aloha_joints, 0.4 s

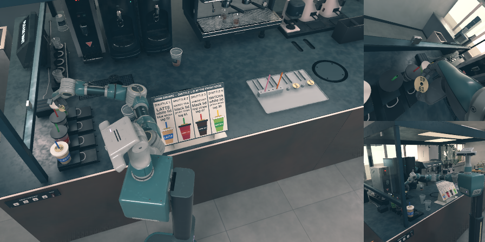R joints 69 69 -56 85 55 -75 43, 607 -469 295, 2 -1 -100, 87 -49 2, 42, tips 16 17 124, 24 75 126, 7 74 125, -10 41 61, -22 40 55. Torso joints 854. Base. Camera -151 504 1438, 8 -64 -77, -99 -12 0
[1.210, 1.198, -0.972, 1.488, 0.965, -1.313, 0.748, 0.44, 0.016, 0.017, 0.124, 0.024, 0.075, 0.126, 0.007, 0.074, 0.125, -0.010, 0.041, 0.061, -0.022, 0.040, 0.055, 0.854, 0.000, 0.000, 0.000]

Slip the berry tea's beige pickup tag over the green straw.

[1.192, 1.196, -0.976, 1.490, 0.957, -1.296, 0.761, 0.28, 0.016, 0.022, 0.124, 0.023, 0.072, 0.125, 0.007, 0.071, 0.124, -0.010, 0.040, 0.061, -0.022, 0.040, 0.055, 0.854, 0.000, 0.000, 0.001]
